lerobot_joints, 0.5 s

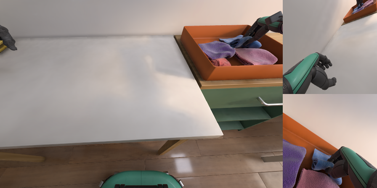R joints 116 71 -92 75 74 -36 19, 735 -496 851, 36 -4 -93, 93 -11 36, 4, tips 12 33 125, 22 52 126, 1 52 127, -13 48 122, -27 49 109. L joints 14 79 39 106 103 -79 -18, 516 403 927, 12 -9 -99, -84 52 -15, 40, tips 15 -20 124, 21 -74 125, 4 -74 125, -13 -75 122, -28 -77 109. Torso joints 80. Base. Head 0 32. Camera 246 0 1086, 59 0 -81, 0 -100 0
{"right_j1.pos": 116.1, "right_j2.pos": 70.8, "right_j3.pos": -91.7, "right_j4.pos": 75.3, "right_j5.pos": 74.5, "right_j6.pos": -36.2, "right_j7.pos": 19.4, "right_grip.pos": 4, "right_thumb_x.pos": 12.4, "right_thumb_y.pos": 33.0, "right_thumb_z.pos": 125.4, "right_index_x.pos": 21.8, "right_index_y.pos": 51.7, "right_index_z.pos": 126.1, "right_middle_x.pos": 1.3, "right_middle_y.pos": 51.7, "right_middle_z.pos": 127.3, "right_ring_x.pos": -12.7, "right_ring_y.pos": 47.9, "right_ring_z.pos": 122.3, "right_little_x.pos": -27.4, "right_little_y.pos": 48.8, "right_little_z.pos": 109.3, "left_j1.pos": 13.6, "left_j2.pos": 79.4, "left_j3.pos": 38.6, "left_j4.pos": 106.1, "left_j5.pos": 102.9, "left_j6.pos": -78.7, "left_j7.pos": -17.8, "left_grip.pos": 41, "left_thumb_x.pos": 14.8, "left_thumb_y.pos": -19.6, "left_thumb_z.pos": 124.2, "left_index_x.pos": 20.9, "left_index_y.pos": -74.0, "left_index_z.pos": 125.4, "left_middle_x.pos": 4.1, "left_middle_y.pos": -74.4, "left_middle_z.pos": 125.2, "left_ring_x.pos": -12.8, "left_ring_y.pos": -74.6, "left_ring_z.pos": 121.7, "left_little_x.pos": -27.8, "left_little_y.pos": -76.9, "left_little_z.pos": 109.2, "t1.pos": 80.3, "forward.pos": 0.0, "left.pos": 0.0, "turn_left.pos": 0.0, "pan.pos": -0.1, "tilt.pos": 32.0}

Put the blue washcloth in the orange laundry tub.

{"right_j1.pos": 120.0, "right_j2.pos": 70.4, "right_j3.pos": -96.5, "right_j4.pos": 74.5, "right_j5.pos": 78.0, "right_j6.pos": -37.8, "right_j7.pos": 17.8, "right_grip.pos": 0, "right_thumb_x.pos": 19.8, "right_thumb_y.pos": 72.8, "right_thumb_z.pos": 106.1, "right_index_x.pos": 18.6, "right_index_y.pos": 29.7, "right_index_z.pos": 115.4, "right_middle_x.pos": 5.3, "right_middle_y.pos": 37.0, "right_middle_z.pos": 119.3, "right_ring_x.pos": -12.5, "right_ring_y.pos": 47.8, "right_ring_z.pos": 121.9, "right_little_x.pos": -27.5, "right_little_y.pos": 49.6, "right_little_z.pos": 109.2, "left_j1.pos": 13.8, "left_j2.pos": 79.5, "left_j3.pos": 38.8, "left_j4.pos": 106.1, "left_j5.pos": 103.0, "left_j6.pos": -78.9, "left_j7.pos": -17.7, "left_grip.pos": 42, "left_thumb_x.pos": 14.9, "left_thumb_y.pos": -19.4, "left_thumb_z.pos": 124.2, "left_index_x.pos": 20.9, "left_index_y.pos": -73.8, "left_index_z.pos": 125.4, "left_middle_x.pos": 3.8, "left_middle_y.pos": -75.0, "left_middle_z.pos": 125.2, "left_ring_x.pos": -12.8, "left_ring_y.pos": -74.6, "left_ring_z.pos": 121.7, "left_little_x.pos": -27.7, "left_little_y.pos": -76.5, "left_little_z.pos": 109.1, "t1.pos": 79.0, "forward.pos": 0.0, "left.pos": 0.0, "turn_left.pos": 0.0, "pan.pos": 0.0, "tilt.pos": 32.0}
